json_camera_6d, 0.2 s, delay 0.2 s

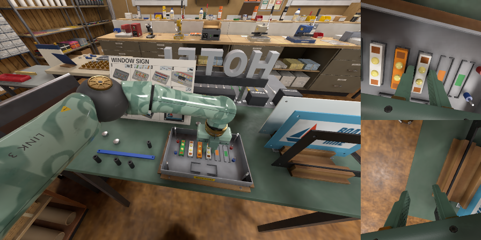R 500 153 279, 0 72 70, -36 -65 67, 40. L 116 120 491, 0 72 69, 99 10 -11, 25. Base. Head 0 44. Camera 446, 0 -72 -70
{"right": {"position": [0.500, 0.153, 0.279], "rotation": [-0.934, 0.250, -0.255, -0.357, -0.652, 0.669], "gripper": 0.040}, "left": {"position": [0.116, 0.120, 0.491], "rotation": [0.153, -0.684, 0.713, 0.988, 0.105, -0.111], "gripper": 0.025}, "base": [0.000, 0.000, 0.000], "head": [0.001, 0.768]}

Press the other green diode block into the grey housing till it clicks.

{"right": {"position": [0.499, 0.153, 0.278], "rotation": [-0.934, 0.251, -0.255, -0.357, -0.653, 0.668], "gripper": 0.040}, "left": {"position": [0.116, 0.119, 0.490], "rotation": [0.153, -0.686, 0.711, 0.988, 0.105, -0.112], "gripper": 0.025}, "base": [0.000, 0.000, 0.000], "head": [0.001, 0.768]}
